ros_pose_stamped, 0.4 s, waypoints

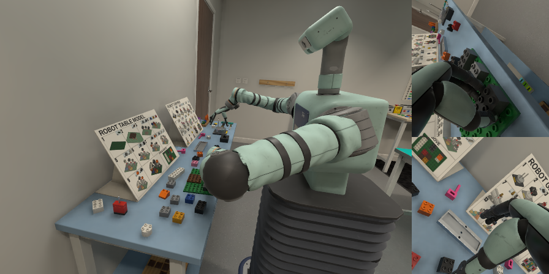R 440 -373 182, 0 0 -100, 100 0 0, 81, tips 13 -10 103, 18 89 104, 3 90 105. L 404 38 26, 24 1 -97, -9 100 -1, 26, tips 12 -20 104, 18 -58 105, 3 -58 104. Base. Camera 291 714 483, 19 -92 -33, -97 -22 5
right_pose: {position: {x: 0.4404, y: -0.3729, z: 0.1818}, orientation: {x: 0.707, y: 0.707, z: -0.001, w: 0.001}}
right_gripper: {position: 0.0806}
right_thumb: {thumb_x: 0.0127, thumb_y: -0.0104, thumb_z: 0.1033}
right_index: {index_x: 0.0178, index_y: 0.0891, index_z: 0.1042}
right_middle: {middle_x: 0.0034, middle_y: 0.0896, middle_z: 0.1052}
left_pose: {position: {x: 0.4041, y: 0.0375, z: 0.0261}, orientation: {x: -0.045, y: 0.991, z: 0.001, w: 0.123}}
left_gripper: {position: 0.0256}
left_thumb: {thumb_x: 0.0122, thumb_y: -0.0197, thumb_z: 0.1043}
left_index: {index_x: 0.0178, index_y: -0.0577, index_z: 0.1053}
left_middle: {middle_x: 0.0030, middle_y: -0.0583, middle_z: 0.1043}
base: {forward: 0.0000, left: 0.0000, turn_left: 0.000}

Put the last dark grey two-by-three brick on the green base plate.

right_pose: {position: {x: 0.4417, y: -0.3321, z: 0.1723}, orientation: {x: 0.707, y: 0.707, z: -0.001, w: 0.002}}
right_gripper: {position: 0.0603}
right_thumb: {thumb_x: 0.0128, thumb_y: 0.0041, thumb_z: 0.1045}
right_index: {index_x: 0.0177, index_y: 0.0740, index_z: 0.1056}
right_middle: {middle_x: 0.0034, middle_y: 0.0742, middle_z: 0.1052}
left_pose: {position: {x: 0.4040, y: 0.0380, z: 0.0267}, orientation: {x: -0.045, y: 0.991, z: 0.001, w: 0.123}}
left_gripper: {position: 0.0280}
left_thumb: {thumb_x: 0.0122, thumb_y: -0.0187, thumb_z: 0.1043}
left_index: {index_x: 0.0179, index_y: -0.0595, index_z: 0.1053}
left_middle: {middle_x: 0.0030, middle_y: -0.0601, middle_z: 0.1046}
base: {forward: -0.0001, left: 0.0000, turn_left: 0.001}
